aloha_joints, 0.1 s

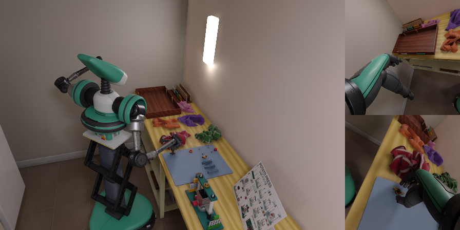R joints -30 17 26 116 55 -69 -52, 290 -345 859, 0 0 -100, 84 54 0, 32, tips 15 24 124, 21 71 125, 4 70 125, -13 71 121, -28 73 109. L joints 30 80 0 129 78 -89 38, 394 314 1250, 0 0 -100, -100 0 0, 96, tips 15 12 123, 21 -106 124, 4 -106 125, -13 -107 122, -28 -104 102. Torso joints 389. Base. Camera -960 -1010 2044, 75 41 -52, 50 -86 4
[0.525, 1.405, -0.005, 2.247, 1.354, -1.561, 0.667, 1.00, 0.015, 0.012, 0.123, 0.021, -0.106, 0.124, 0.004, -0.106, 0.125, -0.013, -0.107, 0.122, -0.028, -0.104, 0.102, -0.523, 0.290, 0.462, 2.031, 0.963, -1.201, -0.916, 0.33, 0.015, 0.024, 0.124, 0.021, 0.071, 0.125, 0.004, 0.070, 0.125, -0.013, 0.071, 0.121, -0.028, 0.073, 0.109, 0.389, 0.000, 0.000, 0.000]

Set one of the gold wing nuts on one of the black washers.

[0.523, 1.405, -0.003, 2.247, 1.355, -1.561, 0.667, 1.00, 0.015, 0.012, 0.123, 0.021, -0.106, 0.124, 0.004, -0.106, 0.125, -0.013, -0.107, 0.122, -0.028, -0.104, 0.102, -0.519, 0.285, 0.447, 1.992, 0.958, -1.172, -0.938, 0.33, 0.015, 0.024, 0.124, 0.021, 0.071, 0.125, 0.004, 0.070, 0.125, -0.013, 0.071, 0.121, -0.027, 0.074, 0.109, 0.389, 0.000, 0.000, 0.000]
